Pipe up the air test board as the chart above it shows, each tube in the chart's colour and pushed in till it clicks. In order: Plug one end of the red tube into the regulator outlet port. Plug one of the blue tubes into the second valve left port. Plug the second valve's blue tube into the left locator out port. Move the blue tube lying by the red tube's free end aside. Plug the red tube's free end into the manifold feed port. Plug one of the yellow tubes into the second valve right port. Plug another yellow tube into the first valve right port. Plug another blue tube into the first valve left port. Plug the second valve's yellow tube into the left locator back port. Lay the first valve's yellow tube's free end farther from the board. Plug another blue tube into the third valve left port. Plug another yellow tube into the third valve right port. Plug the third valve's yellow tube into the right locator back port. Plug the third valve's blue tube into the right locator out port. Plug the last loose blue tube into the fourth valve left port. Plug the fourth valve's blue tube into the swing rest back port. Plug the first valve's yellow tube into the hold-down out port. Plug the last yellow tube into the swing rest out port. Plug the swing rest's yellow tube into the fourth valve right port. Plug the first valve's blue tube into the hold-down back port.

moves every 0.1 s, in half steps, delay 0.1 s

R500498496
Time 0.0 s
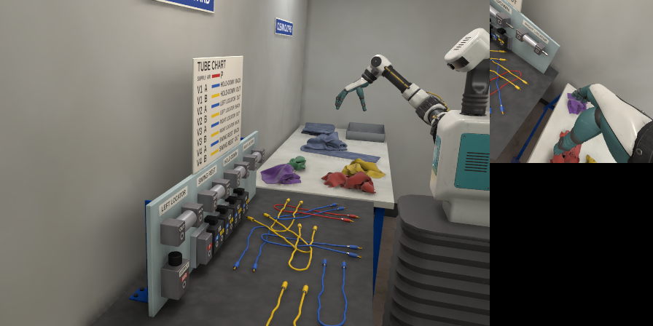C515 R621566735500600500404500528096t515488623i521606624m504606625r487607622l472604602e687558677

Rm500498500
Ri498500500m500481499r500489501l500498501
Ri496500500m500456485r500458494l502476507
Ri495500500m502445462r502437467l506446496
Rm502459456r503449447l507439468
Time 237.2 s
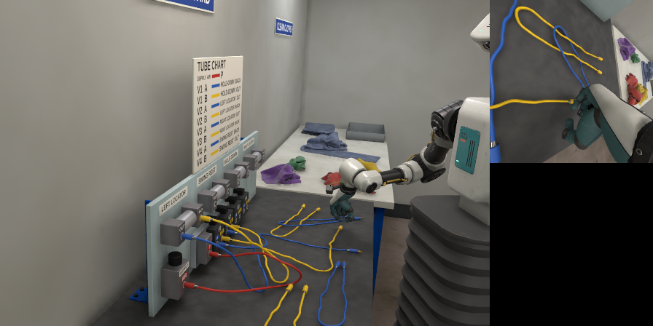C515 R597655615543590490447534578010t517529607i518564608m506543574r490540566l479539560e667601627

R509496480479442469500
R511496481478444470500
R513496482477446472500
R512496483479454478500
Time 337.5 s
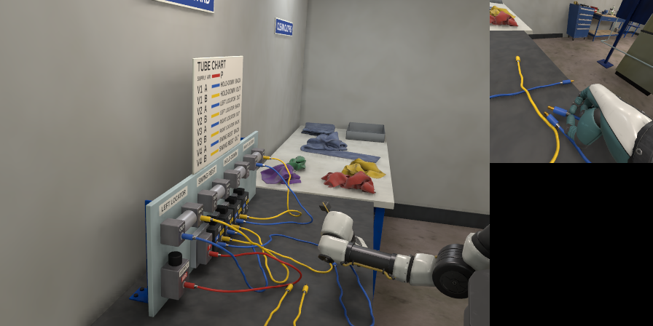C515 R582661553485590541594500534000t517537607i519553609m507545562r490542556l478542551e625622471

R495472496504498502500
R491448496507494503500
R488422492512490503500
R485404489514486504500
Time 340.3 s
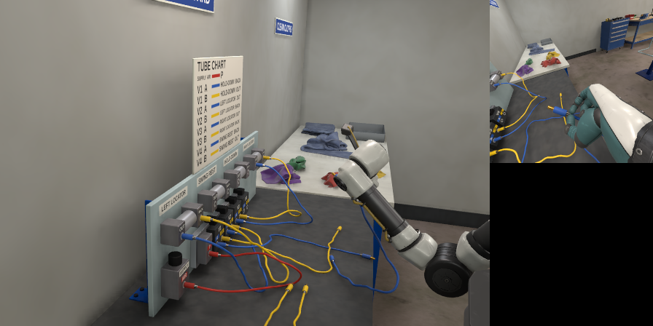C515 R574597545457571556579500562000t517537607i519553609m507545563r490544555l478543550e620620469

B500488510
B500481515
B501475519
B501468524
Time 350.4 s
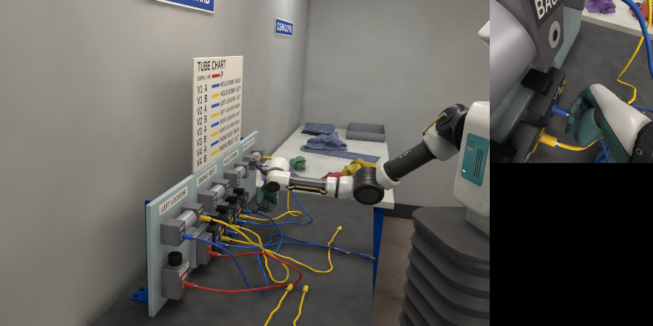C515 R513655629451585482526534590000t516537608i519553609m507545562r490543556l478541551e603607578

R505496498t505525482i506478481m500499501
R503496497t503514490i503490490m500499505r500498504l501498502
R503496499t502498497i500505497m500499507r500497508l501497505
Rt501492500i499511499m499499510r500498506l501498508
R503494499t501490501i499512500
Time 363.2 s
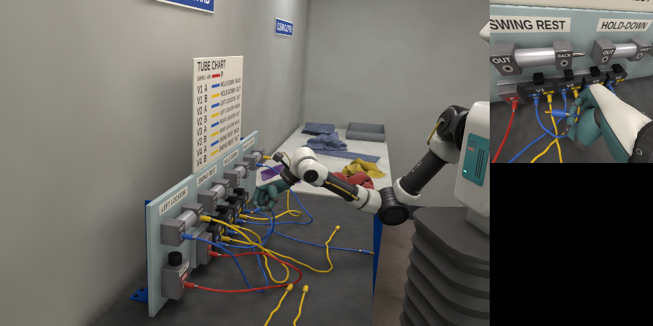C515 R515631575467587463442512580000t517536606i519551608m506545563r490543556l478542551e619622567

R495476506496554500500
R496476505496554498500
R499478506496554498500
R500478504496556498500
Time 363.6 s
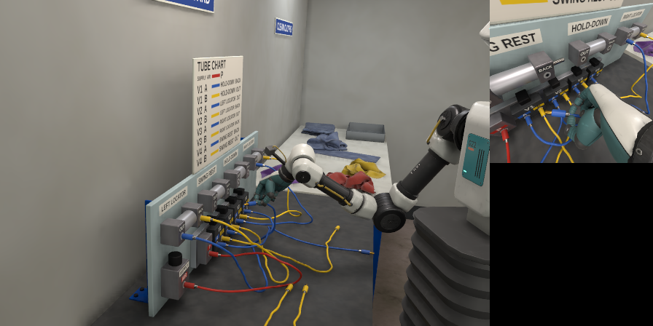C515 R513626577455586475475516596000t517536606i519551608m506545563r490543556l478542551e611622556

R503478503497556501500
R502476501497554501500
R497476501499554502500t504523485i506478481
R488476501500552500500t503519489i504481485r500501499
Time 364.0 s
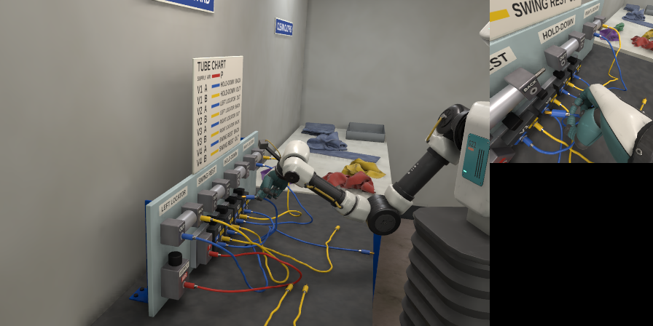C515 R513622579447585494517518597000t517536605i519551608m506545563r490543556l478542551e603619547

R479484503502544501500t503515492i504484489m500501499l500501499
R472490505502532501500t502512494i503487491
R476498504502518501500
R483498503500508500500
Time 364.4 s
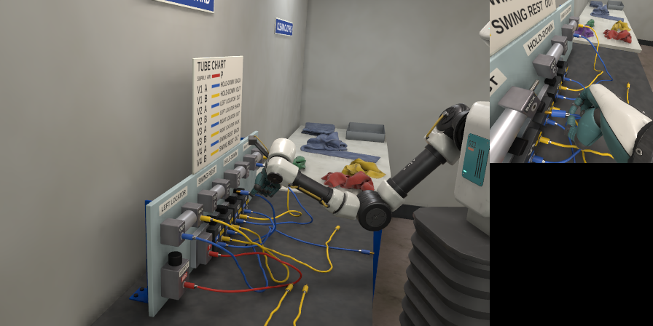C515 R507621580447585505536517592000t517536606i519551608m506546562r490543555l478543550e594613542

R493498501m500499501
Rl500499501
hold
hold
hold
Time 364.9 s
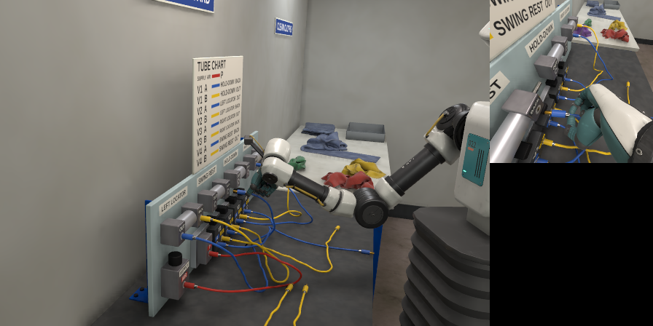C515 R506621581447585505536517592000t517535606i519551608m506545563r490543555l478542551e593612542

Rl501500500
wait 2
R496500505
R487504509
R485504509
R489500504
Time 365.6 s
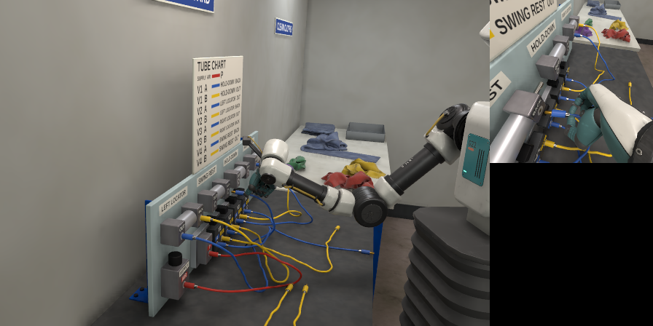C515 R504623582447585505536517592000t517535606i519551608m506545563r490543555l478542551e592611543

R493496501
R493494501
R493494501
R493496501
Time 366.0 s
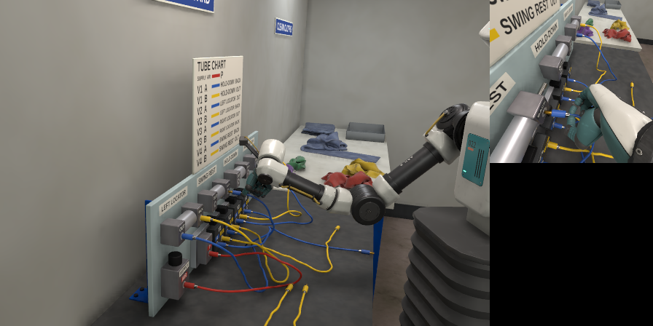C515 R502622583447585505536517592000t517535606i519551608m506545563r490543555l478542551e591610544

R496496500
R496496498
Rt503515492i504485488
Rt503517490i504483486
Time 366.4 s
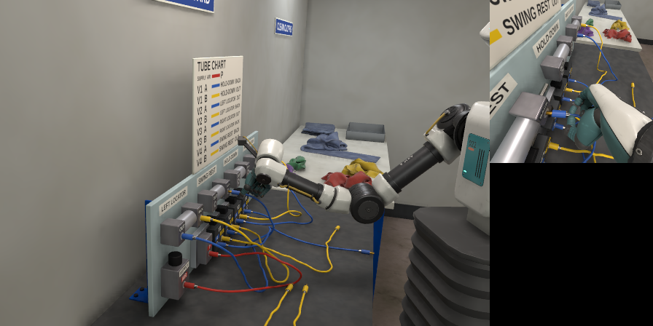C515 R502622583447585505536517592000t517536606i519551608m506545563r490543555l478542551e590609544

Rt504519488i505481484
Rt504522487i505479483
Rt504524485i506477480
Rt504524484i506477479
hold
R497494497
R496492494
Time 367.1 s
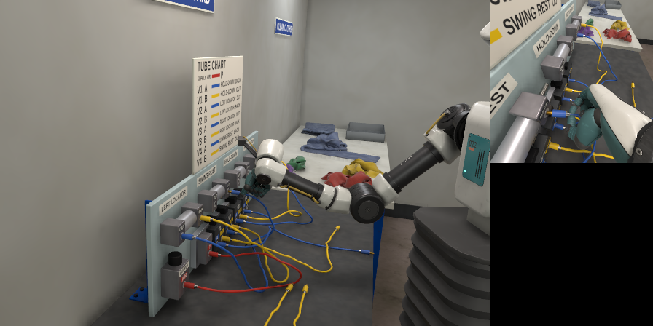C515 R502623583447585505536517592000t517536605i519551608m506545563r490543555l478542551e590609544

R495492491
R495492491
R493492492
R485490493
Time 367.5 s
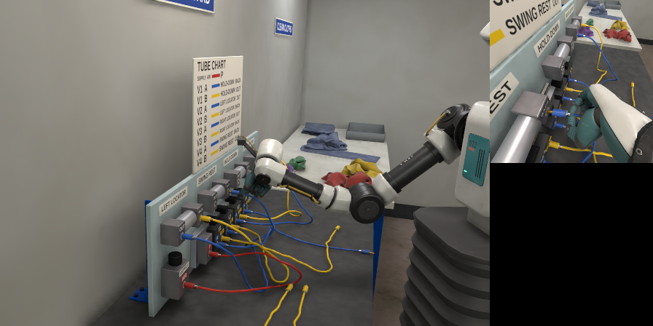C515 R501622582447585505536517592000t517536605i519551608m506545563r490543555l478542551e590609543

R478488495
R472490498
R470492499
R470496499
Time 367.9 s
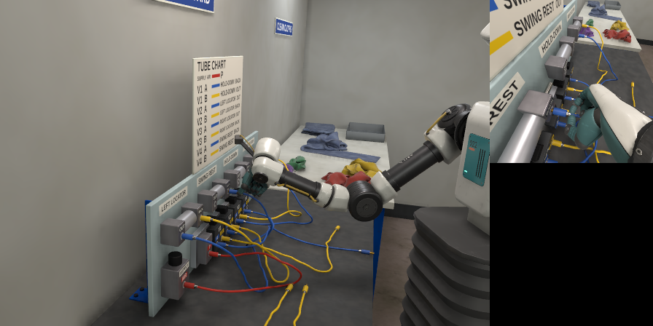C515 R499621582448585505537517591000t516537605i519551608m506545563r490543555l478542551e587606542

R474500499
R476500500
R477500503
R476500504i506475480
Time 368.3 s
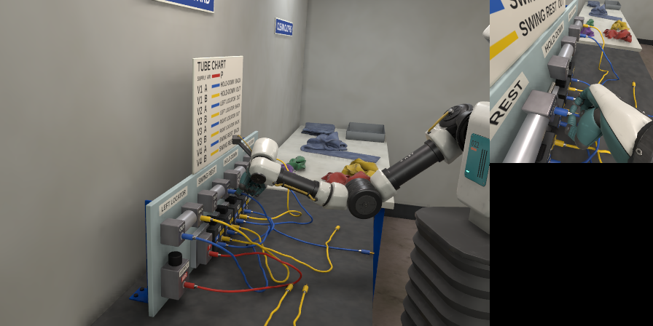C515 R498622582447585505537517591000t516537604i519552607m506545563r490543555l478542551e586605542

R482498505
R495494502
R503492499
R508494497
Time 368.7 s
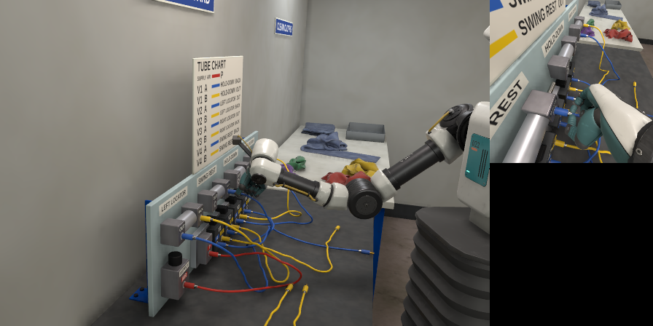C515 R498622582447585505536517592000t516537605i519552607m506545563r490543555l478542551e587607542

R509494495
hold
R506494496
Rt504521487i505477482
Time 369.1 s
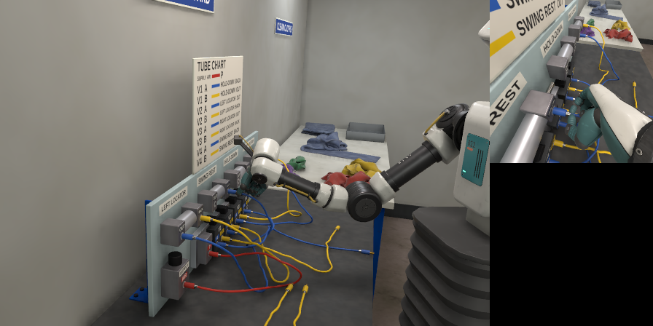C515 R499622582447585505536517592000t517537605i519552608m506545563r490543555l478542551e588608542

Rt505523484i506476479
Rt505523485i506476480
Rt503517490i504484486m500500502r500499502l500499501
R501496498t502505497i501500496m500499507r500498506l501499503
Rt501494500i499512499r500497509l501498507
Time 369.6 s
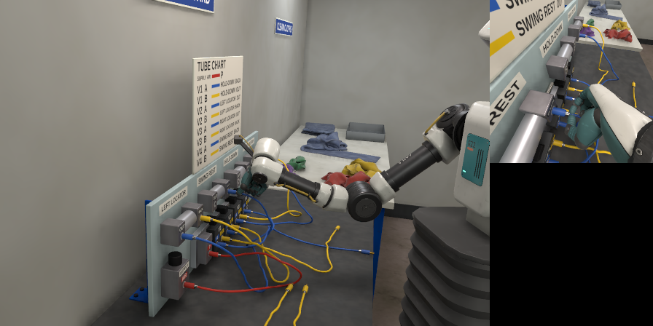C515 R499621582447585505536517592000t517537605i519552608m506544565r490542558l478541552e588607542

R501494498t501492502i498513500m500499509r500499505l500499505
Rt501491502i498513500m500500506l500499502
Rt500496501i499505501r500500502l500500502
R501494498t500499500i500500501
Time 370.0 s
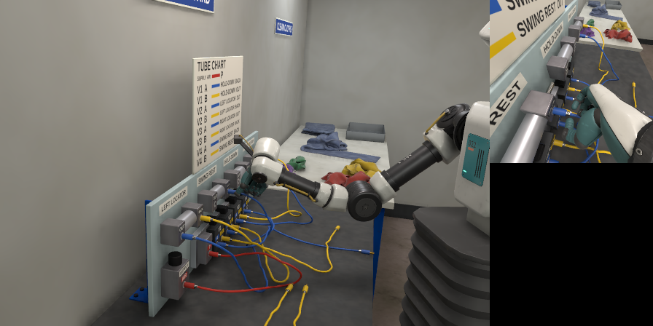C515 R499621582447585505536517592012t518528607i517566608m506544574r490541564l478539558e588607542

R503492499t500501500
R508486497i500499500r500500502l500500501
R517476497
R529456500502504501500
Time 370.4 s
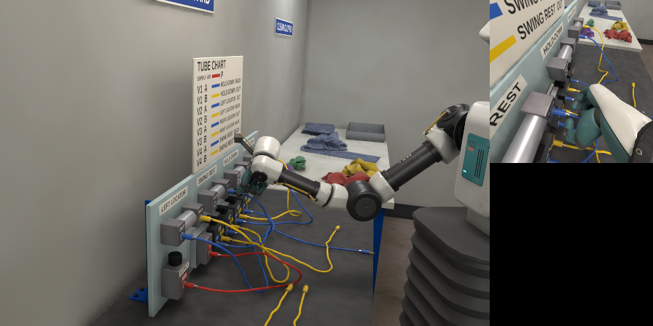C515 R500619582447585505536517592010t518529607i518565608m506544574r490541566l478539559e588607542

R543444511501508503500
R559464540501514503500
R571498565501520503500
R577526581504522502500
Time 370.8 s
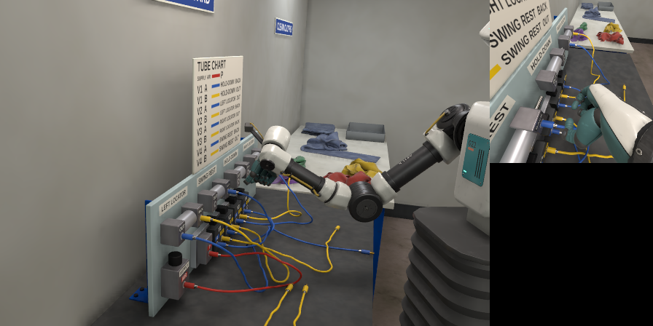C515 R512614591446584512546517587010t518529607i518565608m506544574r490541566l478539559e592610548

R579534582504522502500
R576540579504522500500
R574546573504522500500
R577550572506522501500
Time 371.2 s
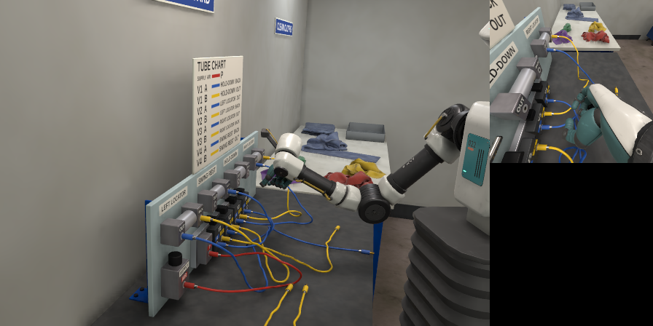C515 R525622606448583520557515581010t518529607i518565608m506544574r490541566l478539559e605617563

R574548569506520501500
R564538558505516498500
R548528544503512497500
R530516525503508499500
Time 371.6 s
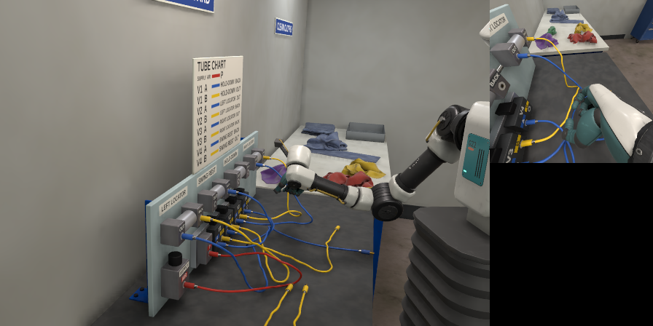C515 R538630618451582529565512575010t518529607i518565608m506544574r490541566l478539559e618618574

R517508512
R507500503500502500500
hold
R501498498
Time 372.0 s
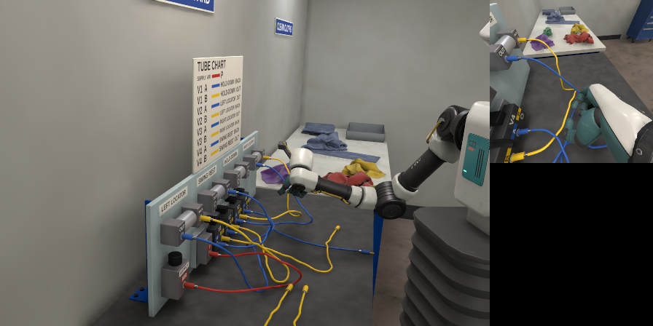C515 R540632620452582530567512573010t518529607i518565608m506544574r490541566l478539559e620618576

hold
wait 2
B500504498
B500515494
B500531487
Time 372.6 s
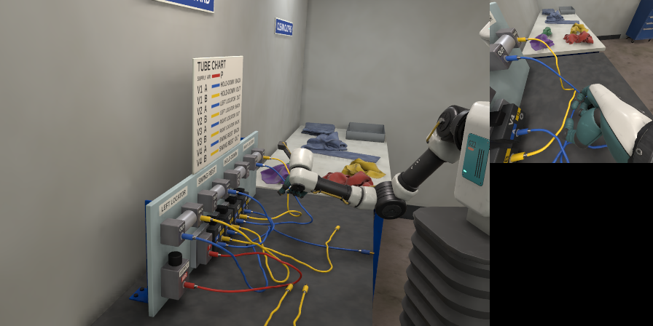C515 R541633620452582530568513573010t518529607i518565608m506544574r490541566l478539559e621618574

B499544482
B499550479
B500550479
B500542482
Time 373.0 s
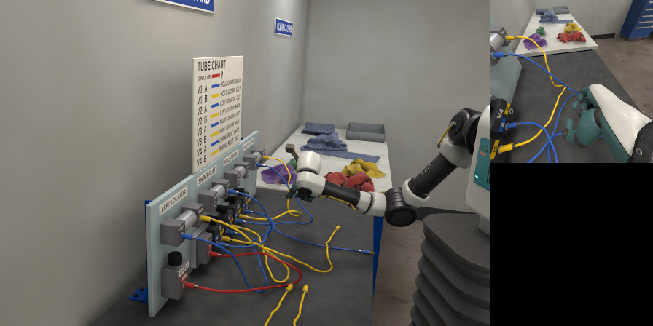C515 R549631606453582533571512569010t518529607i518565608m506544574r490541566l478539559e626618555

B500529488
hold
hold
hold
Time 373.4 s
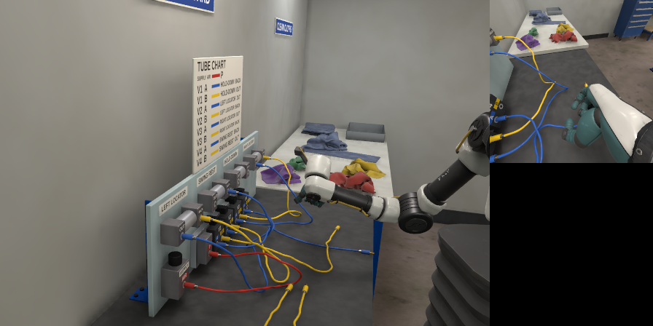C515 R553631599455582535573512567010t518529607i518565608m506544574r490541566l478539559e629618550

hold
hold
hold
hold
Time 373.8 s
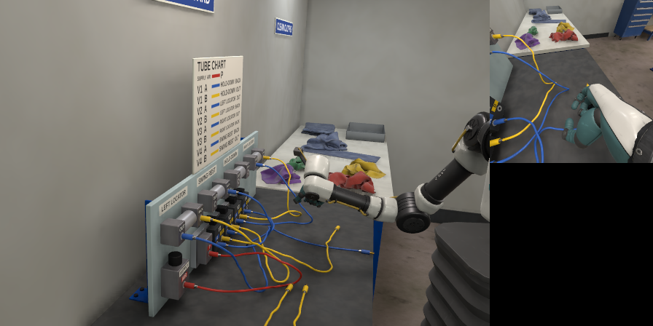C515 R553632600455582534573512567010t518529607i518565608m506544574r490541566l478539559e628618549

hold
hold
hold
hold
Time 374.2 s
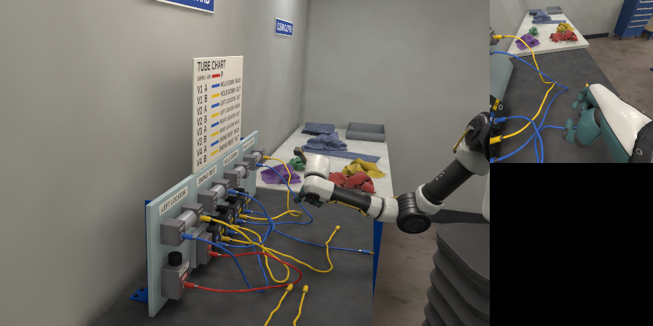C515 R553632600455582534573512567010t518529607i518565608m506544574r490541566l478539559e628618549

R524508511499506497500
R551522528498512495500
R580536545499520493500
R597544553498524490500
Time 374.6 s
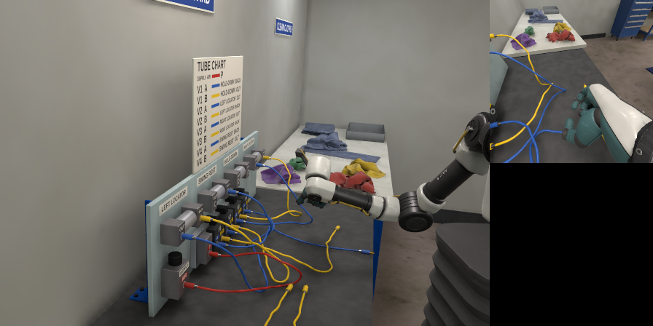C515 R559635604458584536577511563010t518529607i518565608m506544574r490541566l478539559e635617555

R606548557497526488500
R607546555498528486500
R608546551498530486500
R605548545496532485500
